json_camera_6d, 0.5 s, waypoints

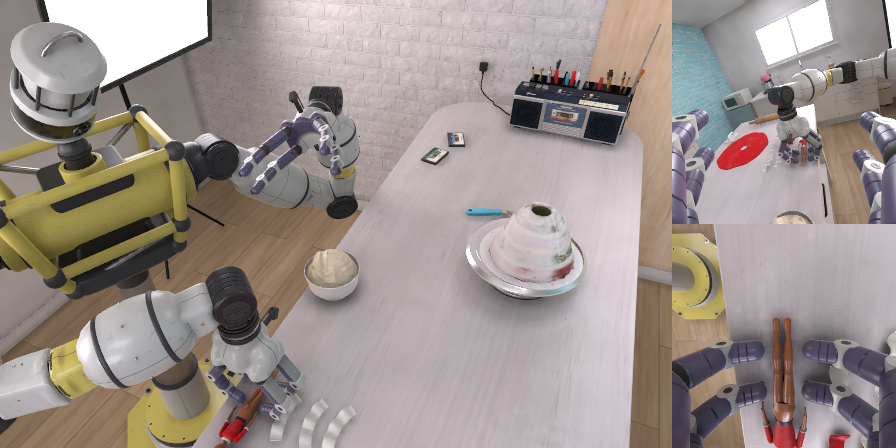R -173 397 1137, 8 78 62, 89 23 -39, 44, tips 29 -35 211, 29 35 210, -29 35 210, -29 -35 210. L -113 -134 1206, -25 67 -70, -87 16 47, 202, tips 29 117 235, 29 -117 234, -29 -117 234, -29 117 234. Camera 1004, -7 -78 -62
{"right": {"position": [-0.173, 0.397, 1.137], "rotation": [0.451, -0.585, 0.674, 0.889, 0.231, -0.395], "gripper": 0.044, "thumb": [0.029, -0.035, 0.211], "index": [0.029, 0.035, 0.210], "middle": [-0.029, 0.035, 0.210], "ring": [-0.029, -0.035, 0.210]}, "left": {"position": [-0.113, -0.134, 1.206], "rotation": [-0.425, -0.724, -0.544, -0.870, 0.161, 0.467], "gripper": 0.202, "thumb": [0.029, 0.117, 0.235], "index": [0.029, -0.117, 0.234], "middle": [-0.029, -0.117, 0.234], "ring": [-0.029, 0.117, 0.234]}}

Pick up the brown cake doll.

{"right": {"position": [-0.173, 0.397, 1.138], "rotation": [0.451, -0.586, 0.673, 0.889, 0.231, -0.395], "gripper": 0.028, "thumb": [0.029, -0.029, 0.211], "index": [0.029, 0.025, 0.210], "middle": [-0.029, 0.027, 0.210], "ring": [-0.029, -0.026, 0.210]}, "left": {"position": [-0.113, -0.134, 1.206], "rotation": [-0.425, -0.724, -0.544, -0.870, 0.161, 0.467], "gripper": 0.202, "thumb": [0.029, 0.117, 0.235], "index": [0.029, -0.117, 0.234], "middle": [-0.029, -0.117, 0.234], "ring": [-0.029, 0.117, 0.234]}}
